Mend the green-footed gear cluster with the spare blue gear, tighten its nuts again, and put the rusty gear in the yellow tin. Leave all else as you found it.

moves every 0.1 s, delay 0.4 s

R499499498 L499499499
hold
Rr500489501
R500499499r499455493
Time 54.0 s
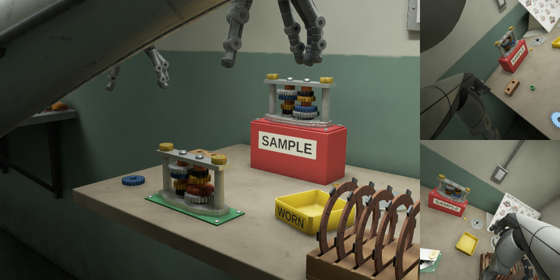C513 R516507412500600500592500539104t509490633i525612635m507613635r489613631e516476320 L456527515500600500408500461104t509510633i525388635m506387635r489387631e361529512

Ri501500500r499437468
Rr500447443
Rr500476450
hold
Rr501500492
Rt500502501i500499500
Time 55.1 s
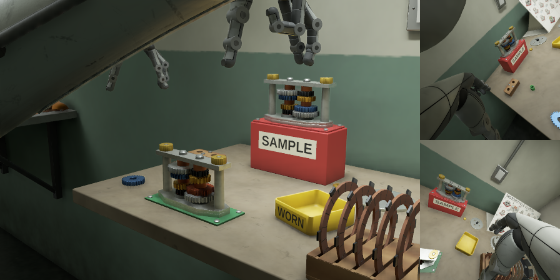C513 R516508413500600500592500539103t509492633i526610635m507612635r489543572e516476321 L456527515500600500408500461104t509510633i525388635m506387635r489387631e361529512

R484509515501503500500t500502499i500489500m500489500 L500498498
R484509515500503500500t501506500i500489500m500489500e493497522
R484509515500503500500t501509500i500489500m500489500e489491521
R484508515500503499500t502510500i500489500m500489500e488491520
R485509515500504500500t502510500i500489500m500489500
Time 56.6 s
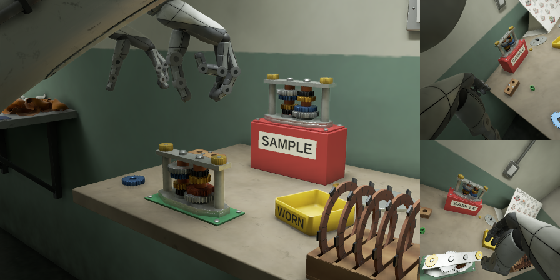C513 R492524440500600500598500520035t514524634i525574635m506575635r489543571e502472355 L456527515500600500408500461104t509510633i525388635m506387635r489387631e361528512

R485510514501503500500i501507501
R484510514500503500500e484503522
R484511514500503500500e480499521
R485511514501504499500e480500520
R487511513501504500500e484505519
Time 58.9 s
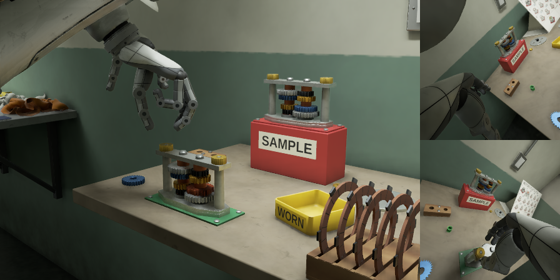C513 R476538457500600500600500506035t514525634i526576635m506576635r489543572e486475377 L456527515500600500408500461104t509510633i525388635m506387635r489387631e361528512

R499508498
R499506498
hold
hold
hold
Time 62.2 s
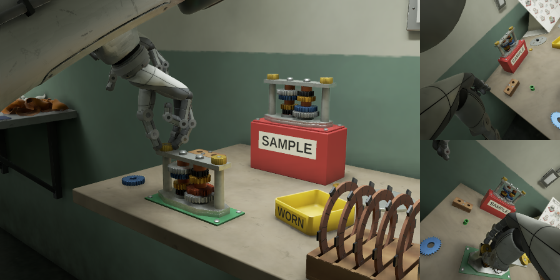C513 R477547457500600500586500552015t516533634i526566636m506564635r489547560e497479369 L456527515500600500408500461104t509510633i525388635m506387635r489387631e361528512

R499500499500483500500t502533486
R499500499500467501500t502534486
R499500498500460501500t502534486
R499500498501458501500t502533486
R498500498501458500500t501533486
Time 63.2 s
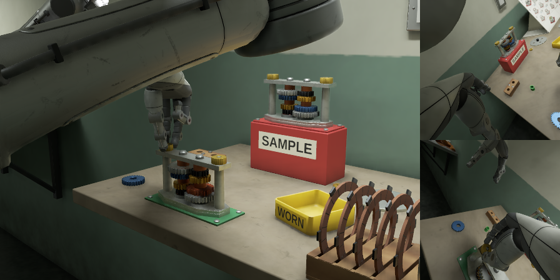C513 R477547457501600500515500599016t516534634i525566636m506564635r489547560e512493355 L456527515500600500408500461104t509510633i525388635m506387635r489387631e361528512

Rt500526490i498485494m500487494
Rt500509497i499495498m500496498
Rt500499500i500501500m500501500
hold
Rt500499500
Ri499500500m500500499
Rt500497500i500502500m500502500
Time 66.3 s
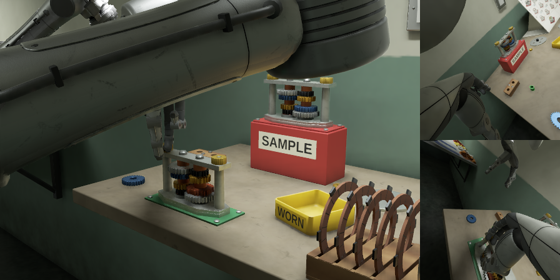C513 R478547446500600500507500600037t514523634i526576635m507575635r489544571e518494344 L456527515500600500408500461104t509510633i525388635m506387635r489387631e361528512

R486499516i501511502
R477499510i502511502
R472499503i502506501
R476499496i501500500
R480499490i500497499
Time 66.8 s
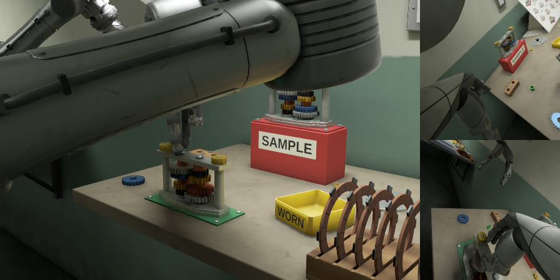C513 R481547453500600500508500600039t514523634i524577635m506578635r489544571e516496350 L456527515500600500408500461104t509510633i525388635m506387635r489387631e361528512

R487499483i500496500m501496500
R495499478
R506499479i500498500m500493499
R515499484m499493499
R522500492m499496499
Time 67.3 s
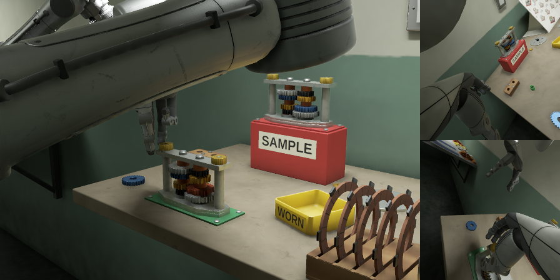C513 R470547452500600500507500600042t514523634i526580635m507583636r489544571e514492352 L456527515500600500408500461104t509510633i525388635m506387635r489387631e361528512

R523500499m499499500
R520499505m499501500
R517498510m500503500
R509499515i500504500
R500499519i500507501
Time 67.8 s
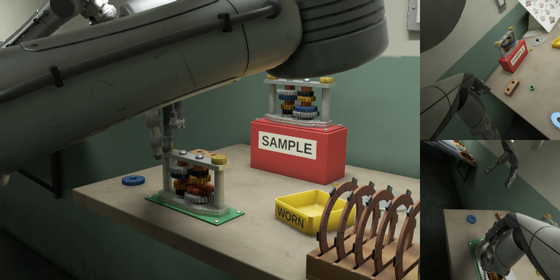C513 R477547446500600500507500600037t514523634i526577635m507575635r489544571e518494344 L456527515500600500408500461104t509510633i525388635m506387635r489387631e361528512

R488499517i501510502
R479499511i502513502
R472499504i503510502
R474499498
R480499491i500497500
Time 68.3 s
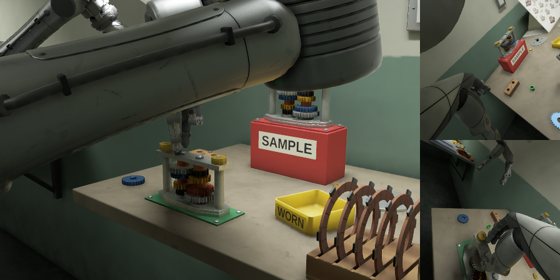C513 R482546453500600500508500600037t514523634i524574634m507578635r489544571e516496349 L456527515500600500408500461104t509510633i525388635m506387635r489387631e361528512

R485499484i499495499m500497500
R494499479
R503499478m499494499
R513499483i500499500m499493498
R520499491m499496499
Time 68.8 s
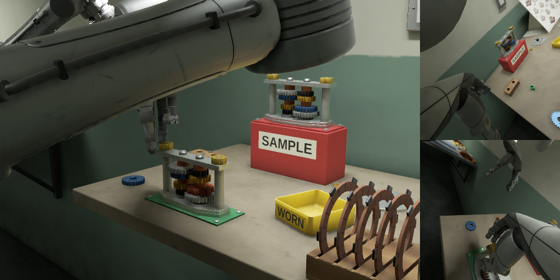C513 R470546452500600500507500600042t514523634i526580636m507583636r489544571e514493353 L456527515500600500408500461104t509510633i525388635m506387635r489387631e361528512

R523500498
R521499502m500501500
R517499508m500502500
R512499515m500503501
R502499518i500506501
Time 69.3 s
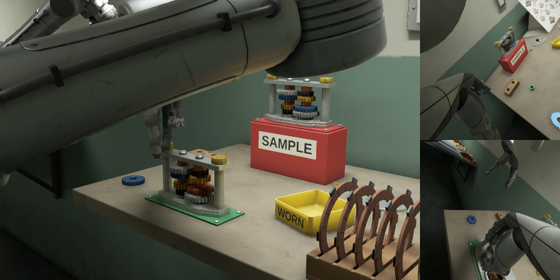C513 R477546446500600500507500600038t514523634i526578635m506575635r489544571e518494345 L456527515500600500408500461104t509510633i525388635m506387635r489387631e361528512

R491499518i501509502
R480499512i502510502
R473499505i503510502
R474499498
R478498493i500498500
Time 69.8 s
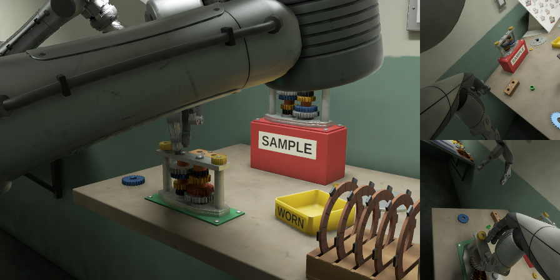C513 R482546452500600499508501600036t514523634i524572634m506578635r489544571e517496347 L456527515500600500408500461104t509510633i525388635m506387635r489387631e361528512

R484499486i499496499m501497499
R491499480i499496499m501495499
R501499478m500493498
R511499481m499492498
R519499489
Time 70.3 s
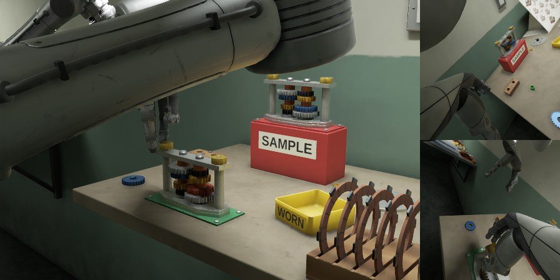C513 R470546453500600500508500600043t514523634i526580636m507583636r489544571e514493353 L456527515500600500408500461104t509510633i525388635m506387635r489387631e361528512

R522499497
R521499503m500502501
R519499506
R513499512
R505499518i501505501m500501500
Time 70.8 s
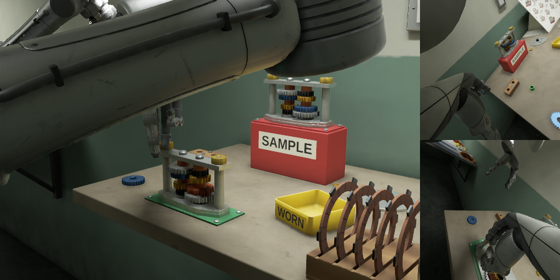C513 R476546446500600500507500600038t514523634i525578635m507575634r489544571e517494345 L456527515500600500408500461104t509510633i525388635m506387635r489387631e361528512

R493499518i501508501m500501500
R483500513i502509501
R484500507i502509501
R491500501i502503501
Ri500499500
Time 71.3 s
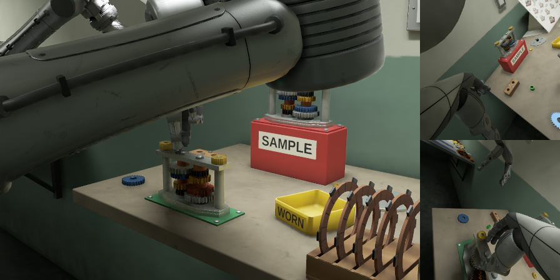C513 R482546452500600499508501600036t514523634i524573634m507578635r489544571e516496349 L456527515500600500408500461104t509510633i525388635m506387635r489387631e361528512

Ri500497500
R498499499i499496499e499498501
R489499499
R481499498
R479499494i500498500
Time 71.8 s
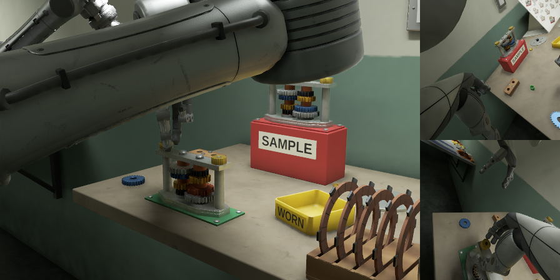C513 R478546455500600500508500600040t514523634i526581636m507578635r489544571e515495352 L456527515500600500408500461104t509510633i525388635m506387635r489387631e361528512

R483499487i500499500
R491499481m500496499
R500499478
R510500482i500501500m499497499
R518500488
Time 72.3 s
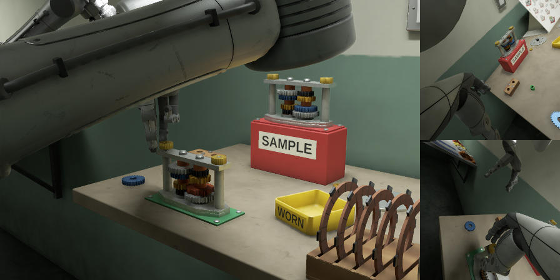C513 R470546453500600500507500600040t514523634i526578635m507581636r489544571e513492353 L456527515500600500408500461104t509510633i525388635m506387635r489387631e361528512

R522500495
R521499500m500502501
R519499506
R515499512
R505500517i500503501
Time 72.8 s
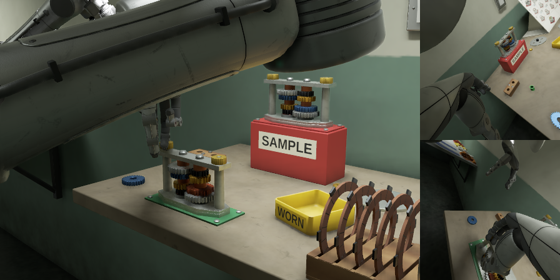C513 R476546445500600500507500600038t514523634i526578635m506576634r489544571e517493345 L456527515500600500408500461104t509510633i525388635m506387635r489387631e361528512

R494499520i501504501
R484499519i501504501
R479499515i502502501
R486499508i501500500
R495499502i500499500
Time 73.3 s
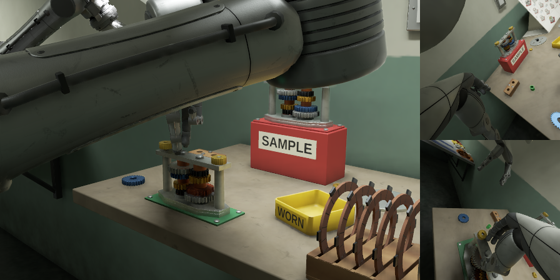C513 R482546453500600500508500600039t514523634i525578635m507578635r489544571e516496349 L456527515500600500408500461104t509510633i525388635m506387635r489387631e361528512

hold
Ri499499500
Rt500501501i500497500m500498500
Rt501504501i500494500m500495500
Ri500494500
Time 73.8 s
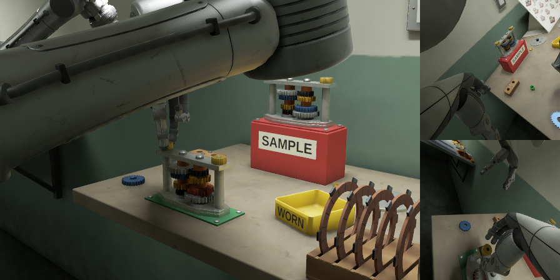C513 R476546457500600500508500600039t514523634i526579636m507578635r489544571e513495354 L456527515500600500408500461104t509510633i525388635m506387635r489387631e361528512

Rt501506500i500494500m500495500
Rt501506500i500494500m500495500
Rt501506500i500494500m500495500
Rt501505500i500494500m500495500
Ri500493500m500495500
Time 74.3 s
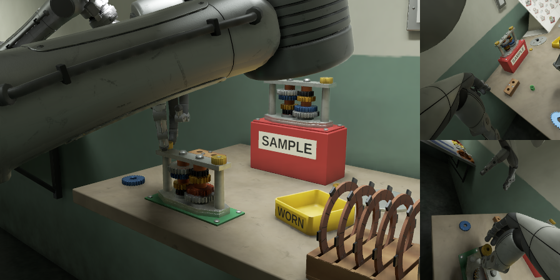C513 R476546457500600500507500600029t515527635i526572636m507573635r489544571e513495354 L456527515500600500408500461104t509510633i525388635m506387635r489387631e361528512

Rt500503499i499497499m500499499
Rt501508497i499497498m500498498r500500499
Rt501513496i499495497m500496497r500500497
Rt501510498i499496499m500497499
Rt501508498i499495499r500500497
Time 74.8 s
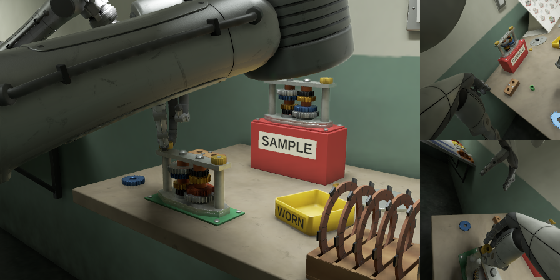C513 R476546457500600500507500600019t515531635i526566637m507567636r489544571e513495354 L456527515500600500408500461104t509510633i525388635m506387635r489387631e361528512

R499498499t501508498r500500497
R499497499t501508498m500496499r500500497
R499496499
R499496498t501509498r500501497
R500497498
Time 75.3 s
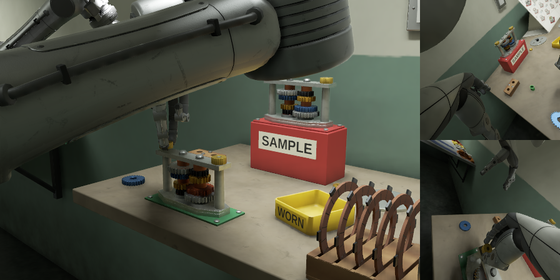C513 R476546457500600500508500600019t516533634i526567636m507568635r489544567e513495354 L456527515500600500408500461104t509510633i525388635m506387635r489387631e361528512

hold
Rt501509498r500501497
R499499499t501509497
Rt501510497i499494498m500496498
Rt501509498r500501499
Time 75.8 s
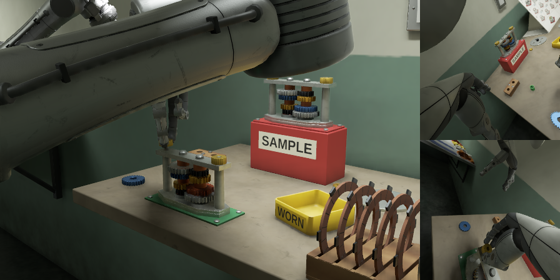C513 R476545457500600500507500600018t516533634i526567636m507568635r489545563e513494354 L456527515500600500408500461104t509510633i525388635m506387635r489387631e361528512

R499496499
R499490498
R504488502500503500500t501510498
R512490508501510500500t501510498i499495499
R519496514501514500500t501510498
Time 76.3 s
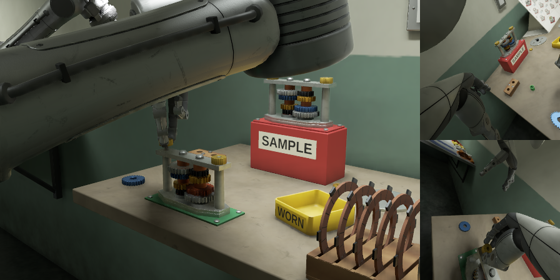C513 R476544457500600500507500600018t516532634i526566636m507567635r489546560e513494354 L456527515500600500408500461104t509510633i525388635m506387635r489387631e361528512

R523505517500515500500t501511497i499495498
R525513517500515500500t501511497i499494498
R524518516500516499500t501512497m500495499
R520522514501516499500t501511497i499493498
R517526512501515499500t501511497m499495498
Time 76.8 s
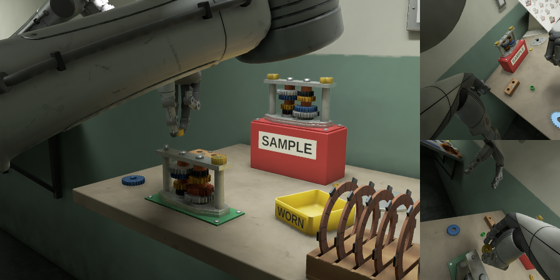C513 R484542463499600500525500597018t516533635i526566636m507568635r489546560e510491358 L456527515500600500408500461104t509510633i525388635m506387635r489387631e361528512

R514529509500515499500t501511497
R510531507500516499500t501511497
R506532504501516499500t501511497m500495498
R503530502501515500500t501511497
R501524500500512500500t501511497
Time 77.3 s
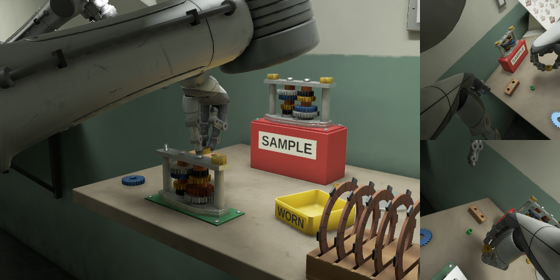C513 R494554470499600500549501587018t516533634i526566636m507568635r489546560e508494364 L456527515500600500408500461104t509510633i525388635m506387635r489387631e361528512

R500516499t501511497
R499509498t501512497
R500503498t501512497
Rt501512496
Rt501511496
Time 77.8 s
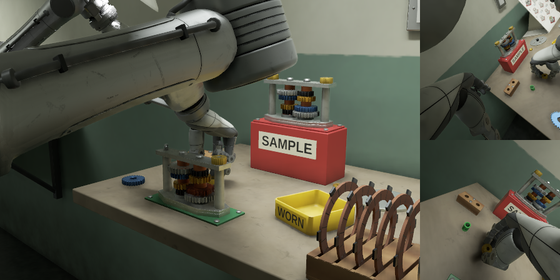C513 R497569473499600500570501572018t516533634i526566636m506567635r489546560e504499371 L456527515500600500408500461104t509510633i525388635m506387635r489387631e361528512

Rt500511497
R499500499t500512497
R499498499t501512497m500496499
Rt500506498i499497499m500498499
R500498499500501500500t500500499i500499500m500499500
Rt500499500i500501500m500501500
hold
R499499499501499500500t500499500i500501500m500501500
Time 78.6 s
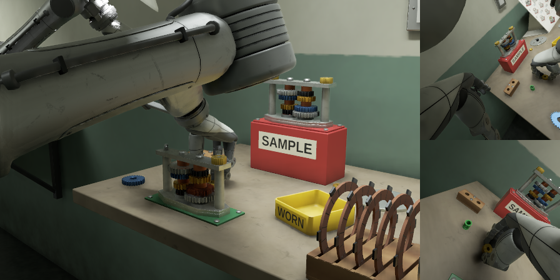C513 R497571472500600500570500571018t516533634i526566635m506567635r489546560e503500372 L456527515500600500408500461104t509510633i525388635m506387635r489387631e361528512

Ri500501500m500502500
Rt499496500i500505500m500505500r500500501
Rt499496500i500507500m500505500r500498505
Rr500499506
Rt500499500i499503500r500499506
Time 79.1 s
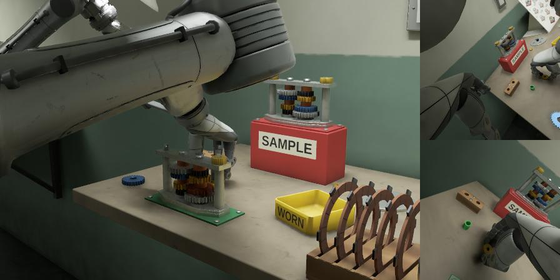C513 R497570473500600500570500571022t515530634i526567636m507569635r489546560e503500372 L456527515500600500408500461104t509510633i525388635m506387635r489387631e361528512

R500495498m500501500r500499506
R500488498
R499483498500504500500r500499503
R499481498500510500500
R499481497500515500500
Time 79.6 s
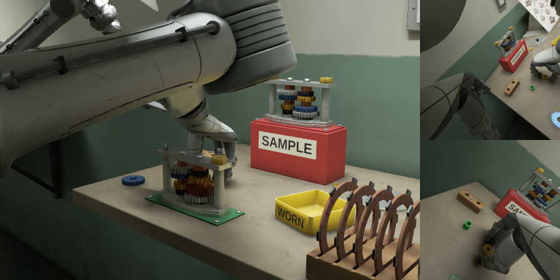C513 R497570473500600500570500571032t515526634i526574636m507574635r489545567e503500372 L456527515500600500408500461104t509510633i525388635m506387635r489387631e361528512

R500481496500516499500
R500481495499516499500
R500482494499516500500
R500483492500517500500
R500483490500517500500
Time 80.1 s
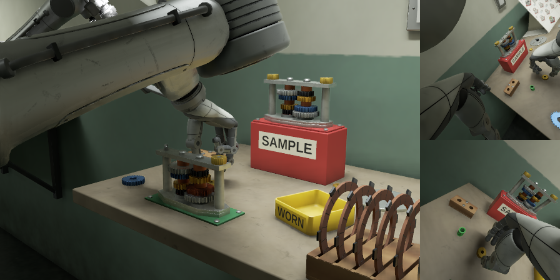C513 R497561472499600501581500559032t515526634i525575636m507575635r489543571e500493374 L456527515500600500408500461104t509510633i525388635m506387635r489387631e361528512

R500483489500516500500
R500484489500516500500
R501486488499516499500
R501487486499516500500
R501487486500516500500
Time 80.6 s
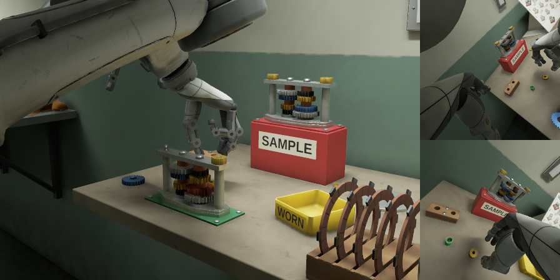C513 R497552468500600500595500531032t515526634i525575636m507575635r489543571e494487376 L456527515500600500408500461104t509510633i525388635m506387635r489387631e361528512

R501487485500516500500
R501488484499516500500
R501489483499517500500
R501491483500517500500
R501492483500516500500
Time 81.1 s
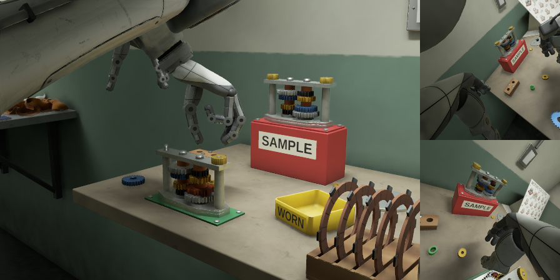C513 R498545462500600501600500501032t515526634i525575636m507575635r489543571e491482377 L456527515500600500408500461104t509510633i525388635m506387635r489387631e361528512

R501492483499516500500e492491501
R501492482499516500500e490487501
R501492482500516500500e492488499
R501494481500516500500e494490499
R502495481499516500500e494491500
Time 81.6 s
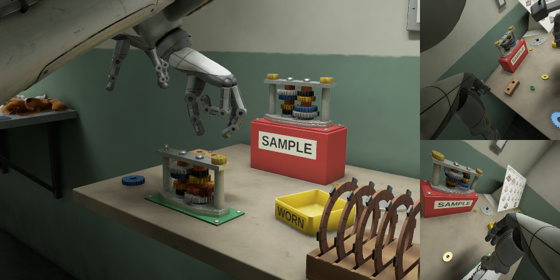C513 R498541454500600501596500473032t515526634i525575636m507575635r489543571e491480376 L456527515500600500408500461104t509510633i525388635m506387635r489387631e361528512

R502496481499516500500e494492499
R501497481500517500500e495492498
R501498481500517500500e496493498
R501500482500516500500e496494499
R501503484499516500500e498500501
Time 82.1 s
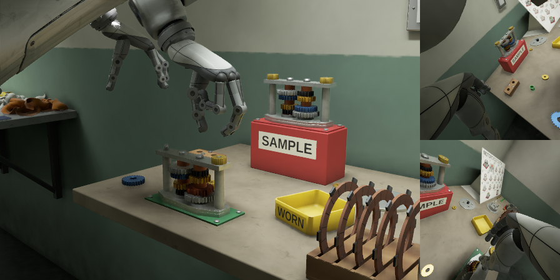C513 R499537444500600500582500442032t515526634i525575636m507575635r489543571e487471374 L456527515500600500408500461104t509510633i525388635m506387635r489387631e361528512

R501504488499512501500e501504502
R500504494500506501500
R500503497
hold
hold
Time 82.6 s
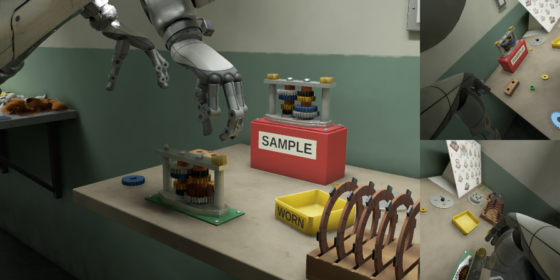C513 R500538435500600500561500420032t515526634i525575636m507575635r489543571e486468372 L456527515500600500408500461104t509510633i525388635m506387635r489387631e361528512

hold
R500509499
R500518499
R500519499
R499514499
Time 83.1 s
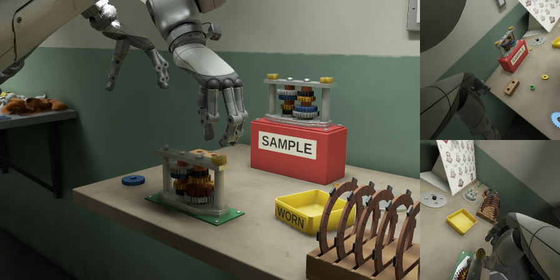C513 R500539434500600500558500419032t515526634i525575636m507575635r489543571e486469372 L456527515500600500408500461104t509510633i525388635m506387635r489387631e361528512

R499507499
hold
hold
Rt500501500i500497500m500499500
Rt501505500i500494500m500495500
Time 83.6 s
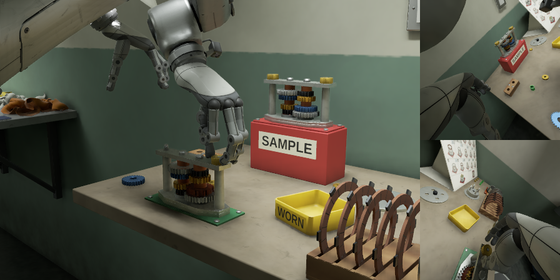C513 R500547435500600500558500419032t515526634i525575636m507575635r489543571e488473373 L456527515500600500408500461104t509510633i525388635m506387635r489387631e361528512

hold
Ri500494500m500495500
Rt501503500i500494500m500495500
Rt500499500i500494500m500495500
Ri500498499m500499500
Rt501513496i499493497m500495497r500500499
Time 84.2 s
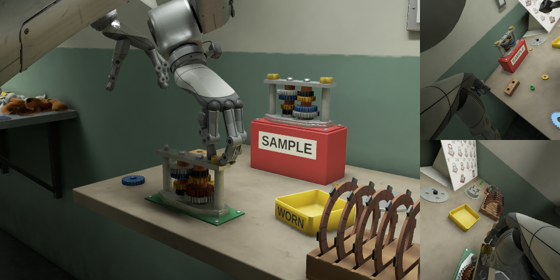C513 R500547435500600500558500419022t515531634i525568636m507570635r489543571e488473373 L456527515500600500408500461104t509510633i525388635m506387635r489387631e361528512

Rt503527491i498487495m500489494r500500497
Rt504536486i497482493m499484492
Rt503534486r500500497
Rt503533486i496482493m499483492r500500497
Rt503533486r500500497
Rt503533486r500500497
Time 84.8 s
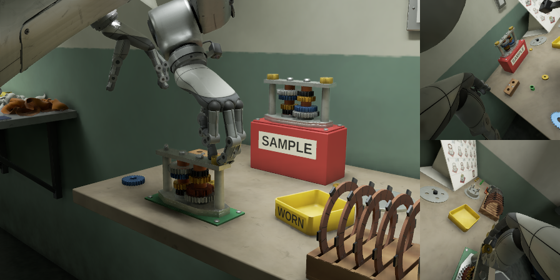C513 R500547435500600500558500419017t516533633i526564635m507567635r489544569e488473374 L456527515500600500408500461104t509510633i525388635m506387635r489387631e361528512

Rt503533486r500501497
R499499498500497500500t503533486r500501497
R499499498500486500500t503533486r500501497
R499499498500475500500t503533486m499484493r500501498
R499499498500469500500t503533486
